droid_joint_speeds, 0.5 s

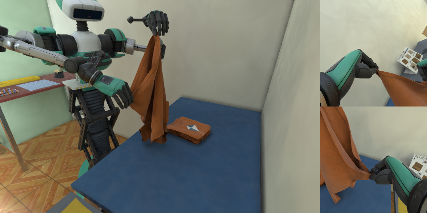R joints 111 48 -121 93 -78 18 -146, 594 -110 341, 7 48 -87, 95 23 20, 0, tips 16 42 125, 22 55 127, 3 45 125, -12 47 122, -27 49 109. L joints 74 44 -46 110 49 -51 31, 570 66 582, 61 -36 -71, -60 38 -70, 0, tips 15 -43 124, 22 -49 125, 5 -50 126, -12 -47 122, -28 -49 109. Torso joints 370. Base. Camera 1094 -450 585, -64 65 -41, 71 70 1

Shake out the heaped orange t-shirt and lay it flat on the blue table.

[0.20, 0.32, 0.02, 0.34, -0.90, -0.01, 0.52, 1.00, 0.000, 0.000, 0.000, 0.000, 0.000, 0.000, 0.000, 0.000, 0.000, 0.000, 0.000, 0.000, 0.000, 0.000, 0.000, -0.09, 0.15, 0.05, 0.07, 0.01, 0.05, 0.02, 1.00, 0.000, 0.000, 0.000, 0.000, 0.000, 0.000, 0.000, 0.000, 0.000, 0.000, 0.000, 0.000, 0.000, 0.000, 0.000, 0.001, 0.000, 0.000, 0.000]
